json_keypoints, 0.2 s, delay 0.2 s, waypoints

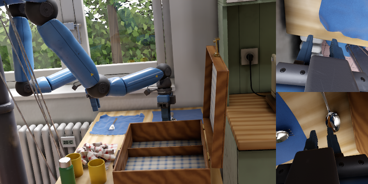R 556 -199 66, -7 -11 -99, -70 -71 13, 24. L 369 218 64, 9 -6 -99, -54 -84 0, 40. Base. Camera -185 -1514 659, 41 87 -28, 89 -45 -10
{"right": {"points": [564.3, -186.3, 184.8, 571.0, -183.5, 63.0, 540.1, -214.8, 68.7]}, "left": {"points": [358.7, 224.4, 182.9, 352.7, 192.4, 63.5, 385.2, 242.9, 63.5]}, "base": [0.0, 0.0, 0.000]}

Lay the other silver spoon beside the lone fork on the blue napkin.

{"right": {"points": [600.4, -236.0, 168.2, 601.1, -235.0, 46.2, 577.1, -271.5, 53.8]}, "left": {"points": [360.0, 223.5, 183.0, 352.7, 192.4, 63.5, 385.2, 242.8, 63.5]}}
